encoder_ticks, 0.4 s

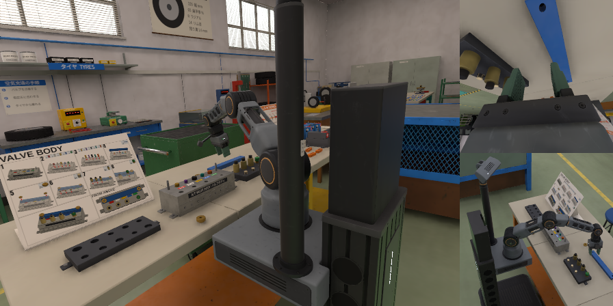R joints 24 50 59 -15 69 -95, 591 -285 944, -6 -24 -97, 97 -24 0, 49. Torso joints 465. Base. Camera -321 617 1262, 67 -70 -24, -73 -68 -7
2319,2619,2719,1874,2835,969,49,465,0,0,2048

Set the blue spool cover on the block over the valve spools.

2350,2766,2513,1853,2818,762,49,465,0,0,2048
